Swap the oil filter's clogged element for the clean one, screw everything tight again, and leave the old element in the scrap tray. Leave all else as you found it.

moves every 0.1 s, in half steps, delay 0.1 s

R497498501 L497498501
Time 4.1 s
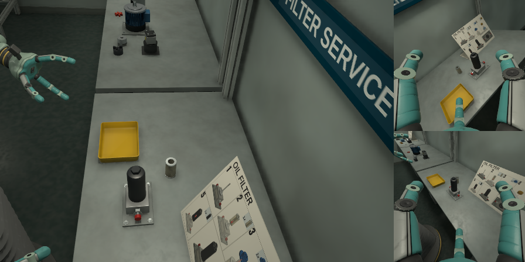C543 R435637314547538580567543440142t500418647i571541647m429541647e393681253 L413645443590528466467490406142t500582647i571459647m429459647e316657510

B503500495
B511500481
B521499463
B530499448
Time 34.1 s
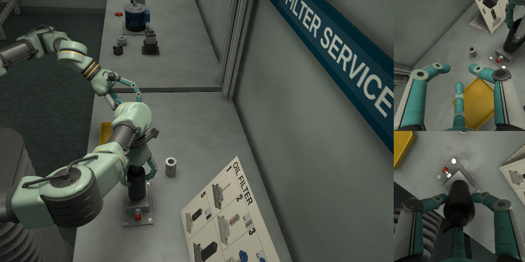C543 R473695404500600500554500416051t500466646i530516646m472516646e455626336 L463670457575564485481500402041t500529646i525485646m475485646e375651518

R498496498500358502500
R498496498502358500500
R498496498502356500500
R498496498502356500500
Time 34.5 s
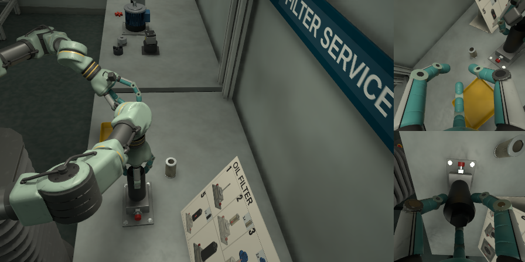C543 R473694404500600500598500480051t500466646i530516646m472516646e455624336 L463670457575564485481500402041t500529646i525485646m475485646e375651518

R498496498500356500500
R498496498500376500500
R496492498500418500500
hold
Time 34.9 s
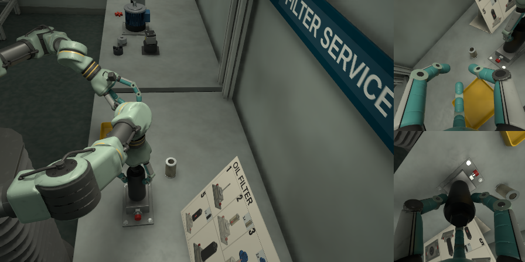C543 R473694404500600500583500556051t500466646i530516646m472516646e454621337 L463670457575564485481500402041t500529646i525485646m475485646e375651518

R498492496500486500500
hold
hold
hold
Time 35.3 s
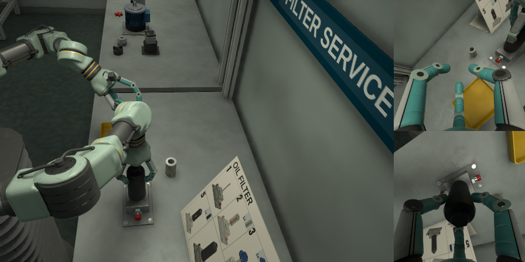C543 R474694404500600500572500570051t500466646i530516646m472517646e454621337 L463670457575564485481500402041t500529646i525485646m475485646e375651518

R496490498
R496488498
R496488498
hold
R498492498
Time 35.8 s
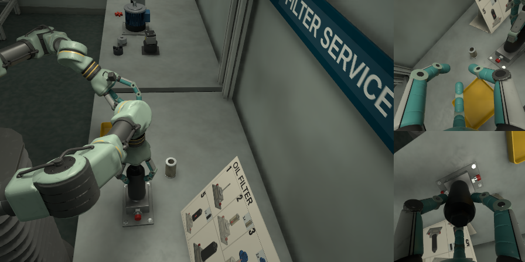C543 R473693404500600500572500569051t500466646i530516646m472517646e454620337 L463670457575564485481500402041t500529646i525485646m475485646e375651518

hold
hold
hold
R498470498500512500500
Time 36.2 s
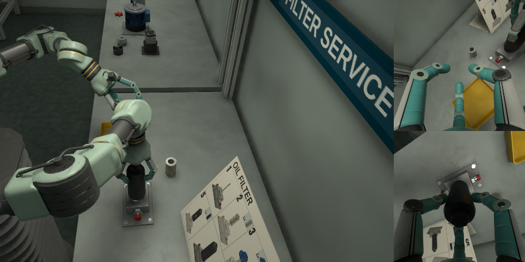C543 R473693404500600500572500569051t500466646i530516646m472517646e454620337 L463670457575564485481500402041t500529646i525485646m475485646e375651518

R498444498500526500500
R498412498500542500500
R496394498500552500500
R498382498500558500500i472485487m525487489
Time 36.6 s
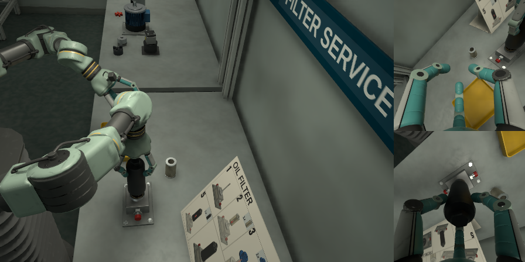C543 R474684404500600500582500558051t500466646i530516646m472517646e453616337 L463670457575564485481500402041t500529646i525485646m475485646e375651518

R496382494500562500500
R498394472500574500500
R496414444500588500500
R497444406498606500500
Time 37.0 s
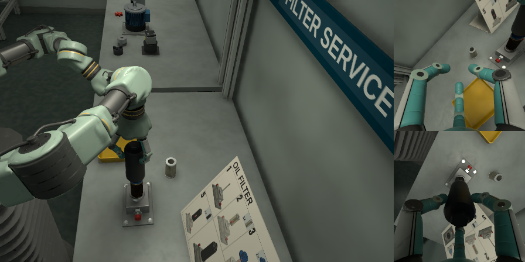C543 R473666402500600500597500524051t500466646i530517646m472516646e449605336 L463670458575564485481500402041t500529646i525485646m475485646e375651518

R497470377498616500500e499492390
R497488359498624500500
R497496355500626500500
R495506363500628500500
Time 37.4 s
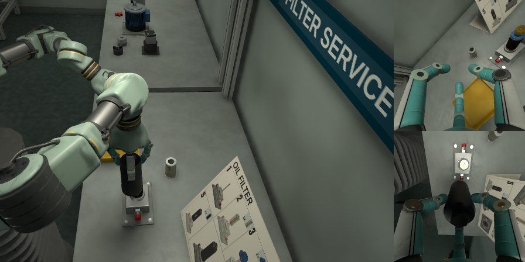C543 R474661383500600500592500461051t500466646i530517646m472516646e448602320 L463670457575564485481500402041t500529646i525485646m475485646e375651518

R494518375498630500500
R494538395498630500500
R494560417498630500500
R496586442498630500500
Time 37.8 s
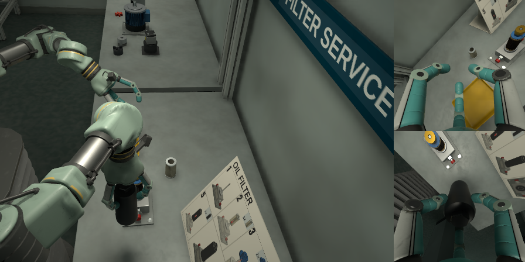C543 R473665363500600500543500410051t500466646i530517646m472516646e446605300 L463670457575564485481500402041t500529646i525485646m475485646e375651518

R497608464498630502500
R498624480498630500500
R497634492498628500500
R496630498500620498500
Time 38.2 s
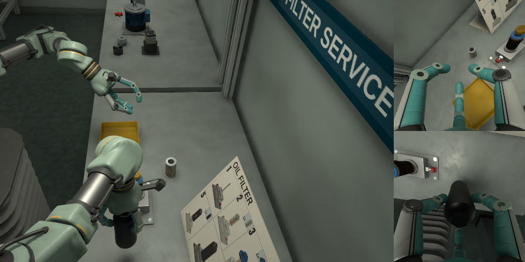C543 R473683357500600500471500404051t500466646i530517646m472516646e447617292 L463670457575564485481500402041t500529646i525485646m475485646e375651518

R496620498500610500500i473483486
R496594498500586500500
R496568498500558500500
R496546498500532498500
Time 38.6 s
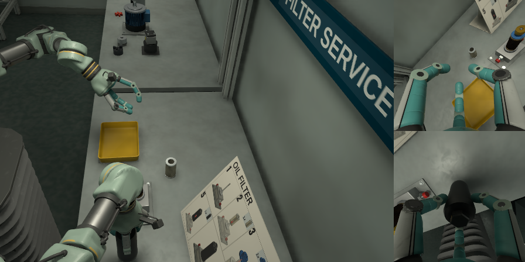C543 R473703357499600500423499436051t500466646i530516646m472516646e450632291 L463670457575564485481500402041t500529646i525485646m475485646e375651518

R496532500
R498520500
hold
hold
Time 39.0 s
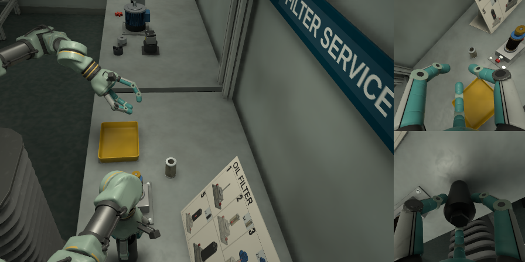C543 R473708357500600500418500443051t500466646i530516646m472516646e450637291 L463670457575564485481500402041t500529646i525485646m475485646e375651518

R498498498
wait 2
R498500498t500511497i485491495m514494496
Rt500500501i499500500m501500500
Rt500498500i501501500m499501500
Rt500497500i502501500m498501500
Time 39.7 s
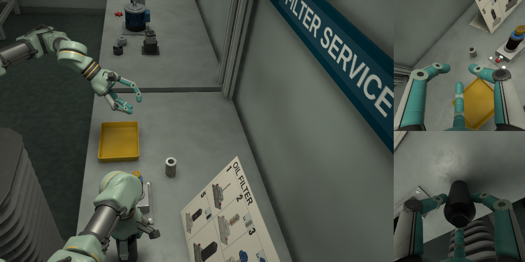C543 R473708358500600500418500443052t500466646i530517646m471517646e450637291 L463670457575564485481500402041t500529646i525485646m475485646e375651518

Rt500496500i503501500m498501500
Rt500494500i505503500m495503500
Rt500496500m494503500
Rt500497500
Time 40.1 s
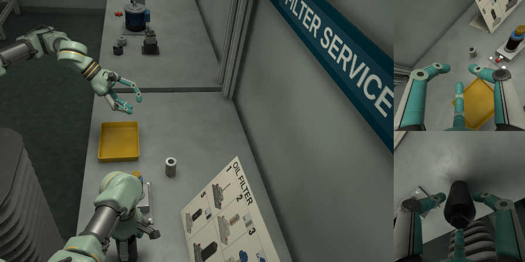C543 R473709357500600500418500443060t500461646i534519647m468519647e450638291 L463670457575564485481500402041t500529646i525485646m475485646e375651518

Ri501501500m498501500
hold
R498486500500512500500
R498466500500532500500
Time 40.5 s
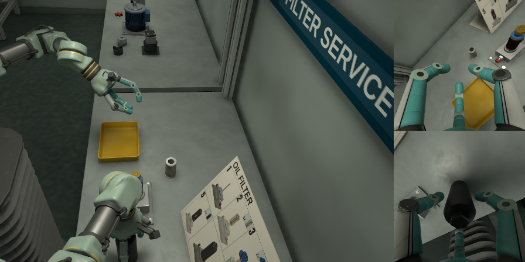C543 R473709357500600500418500443067t500459646i536521647m464521647e450638291 L463670457575564485481500402041t500529646i525485646m475485646e375651518

R498438500500560500500
R498412500500588500500
R498400506500608500500
R499400518498618500500
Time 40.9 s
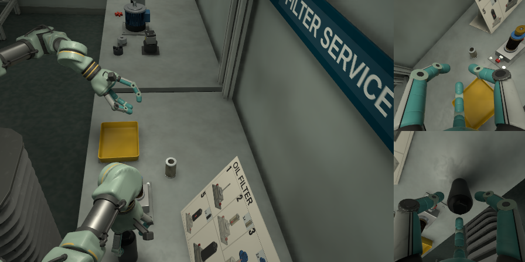C543 R473699358500600500403500475067t500458646i536521647m464521647e450635291 L463670457575564485481500402041t500529646i525485646m475485646e375651518

R499416538498622500500
R499436560498624500500
R500460582500626500500
R498478602500626500500
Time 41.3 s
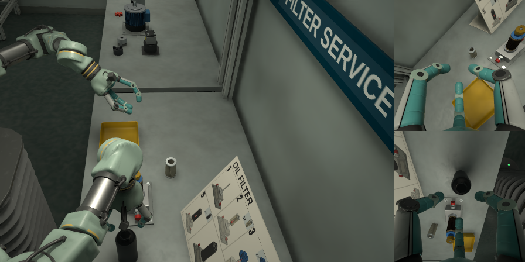C543 R473686364500600500409500542067t500458646i536521647m464521647e451629295 L463670457575564485481500402041t500529646i525485646m475485646e375651518

R499488612500626500500
R499492618500626500500
R499494618500626500500
R499496620500626500500
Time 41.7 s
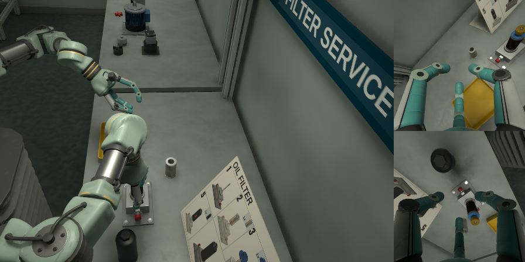C543 R473684382500600500458500591067t500458646i536521647m464521647e455632312 L463670457575564485481500402041t500529646i525485646m475485646e375651518

R500500608500626498500
R499512590498626498500
R499524564498624498500
R497536538500620498500e496560550
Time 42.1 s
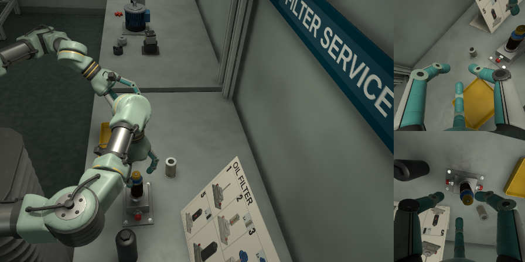C543 R474685400500600499528501596067t500458646i536521647m464521647e457635331 L463670458575564485481500402041t500529646i525485646m475485646e375651518

R499540518500606498500e494580530
R498538506502586498500e492594523
R498526500502558500500e490582519
R496514498500532500500
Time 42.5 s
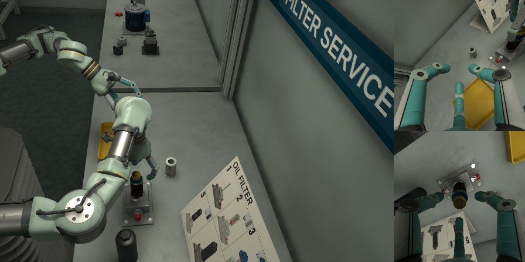C543 R474691404500600500575500566067t500458646i536521647m464521647e456646337 L463670457575564485481500402041t500529646i525485646m475485646e375651518

R496504498500514500500
hold
hold
hold
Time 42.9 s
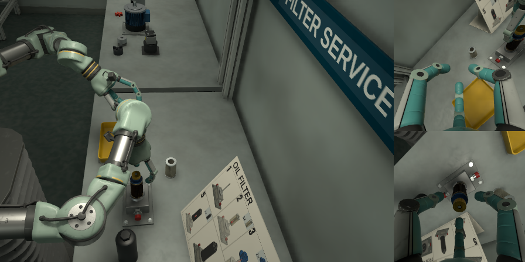C543 R474693404500600500582500558067t500458646i536521647m464521647e455653338 L463670457575564485481500402041t500529646i525485646m475485646e375651518

R498500498t500504500i496498500m504498500
Rt500511500i490494500m510494500
R498500498t500511500i490494500m510494500
Rt500511500i490494500m510494500
Rt500511500i489494500m510494500
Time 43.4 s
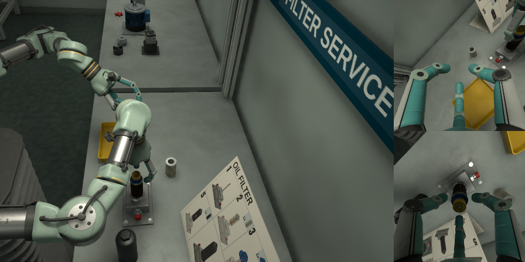C543 R474693404500600500581500558050t500467646i529517647m471517647e455653338 L463670457575564485481500402041t500529646i525485646m475485646e375651518

Rt500511500i489494500m510494500
Rt500506501i495497500m505497500
Rt500504498i493496497m507496497
Rt500511496i486492493m515492493
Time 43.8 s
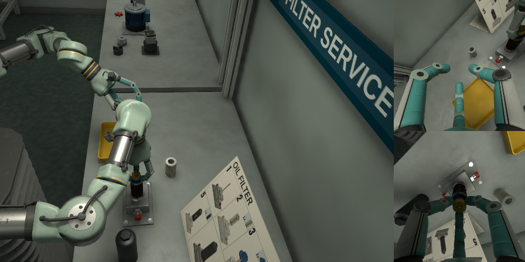C543 R474693404500600500581500558026t500479647i518510647m481511647e455653338 L463670457575564485481500402041t500529646i525485646m475485646e375651518

Rt500517492i479488488m521488488
Ri480488488m520489489
hold
Ri480489488
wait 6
R498494498500456500500
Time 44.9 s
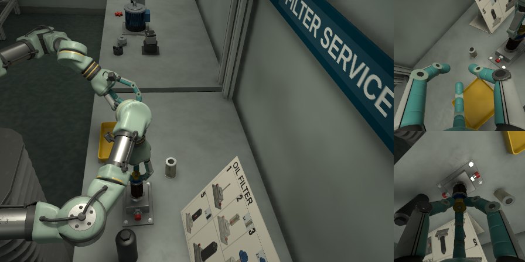C543 R474693404500600500581500558020t500482646i516509645m485509645e455653338 L463670457575564485481500402041t500529646i525485646m475485646e375651518

R498494498500410500500
R498494498500374500500t500512494i483490490m516492491
R498494498502362500500t500510495i488489493m515497493e505456490
R498494498502358500500t500511495i489485492m519499492
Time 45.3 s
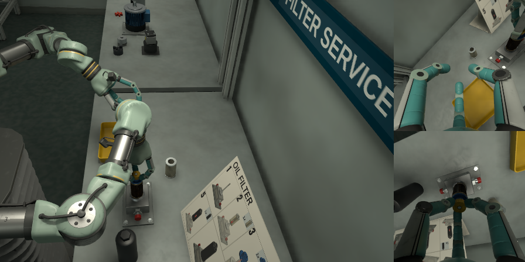C543 R474693404500600499554501584020t500482645i513512645m482504645e455650338 L463670457575564485481500402041t500529646i525485646m475485646e375651518

R500494498502356500500t500513494i489481491m523501491
R498496498502356502500t500516492i489477489m523499490
R494494498500356502500i490474488m520501491
R492494495500356502500i493471488m519504492
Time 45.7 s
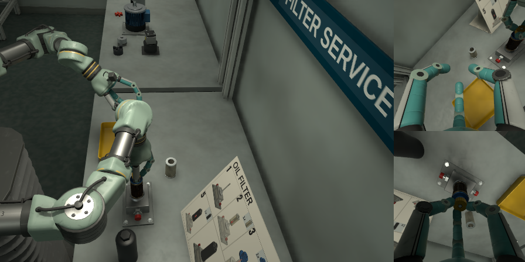C543 R474693404501600500478500598018t500482645i508517645m486502644e456643336 L463670457575565485481500402041t500529646i525485646m475485646e375650518

R492494495500356500500i493470488m518505493
R493494491502356502500
R493496489502356502500
R495496488500358502500m513499493
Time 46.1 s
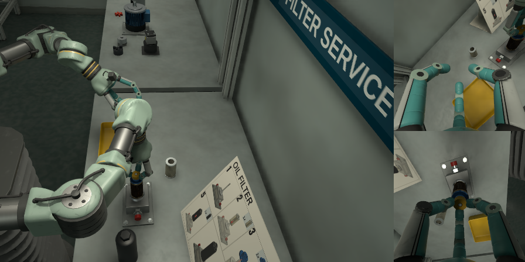C543 R474693405501600500414501551017t500482646i515513646m490507644e456637336 L463670458575564485481499402041t500529646i525485646m475485646e375650518

R499496488500358500500e498476502
R501496488500358500500i486474486m511498494e498480504
R503496488500358500500
R505496488500358500500
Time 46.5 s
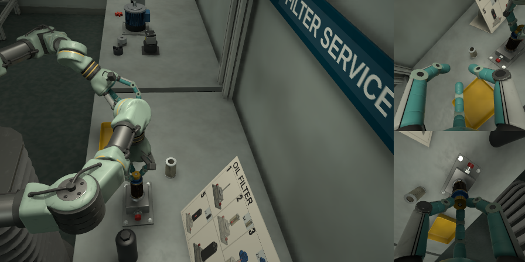C543 R473693405500600500404500474017t500482646i515513646m491508644e456633336 L463670458575564485481500402041t500529646i525485646m475485646e375651518

R507496490500358498500
R509496491502358498500m510499495
R511496493502358498500
R510496495502356498500
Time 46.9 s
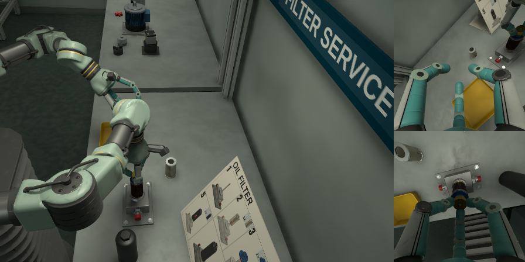C543 R472693404499600500452499412017t500482646i515513646m490508644e455629336 L463670457575564485481500402041t500529646i525485646m475485646e376651517

R510496497502356498500
R510496499502356498500
R510496501502356498500i485474485m510499496
R508496503502356498500
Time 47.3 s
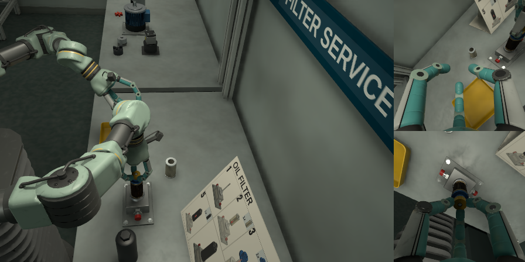C543 R472693403499600500530500404018t500482646i515513646m490508644e455626336 L463670457575564485481500402041t500529646i525485646m475485646e376651517

R508496505502356500500e497492510
R504496506502356500500
R503496508502356500500m509499496
R499494508502356500500
